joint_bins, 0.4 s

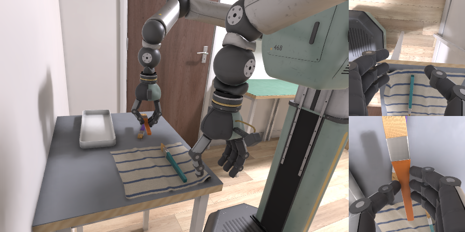R joints 101 33 -120 96 -65 8 -18, 544 -200 66, -1 1 -100, -98 18 1, 12, tips 0 -18 144, 23 13 146, 0 11 146, -23 12 146. L joints 112 32 -126 111 -61 9 -15, 490 177 103, 0 0 -100, 100 1 0, 55, tips 0 37 145, 23 -36 146, 0 -36 146, -23 -36 146. Torso joints 712. Base. Camera 754 513 380, -38 -85 -36, -92 38 9

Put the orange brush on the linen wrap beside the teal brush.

121 98 143 141 121 120 159 0 128 128 128 128 128 128 128 128 128 128 128 128 128 128 128 128 128 128 128 113 128 128 128 128 128 128 128 128 128 128 128 128 128 128 128 128
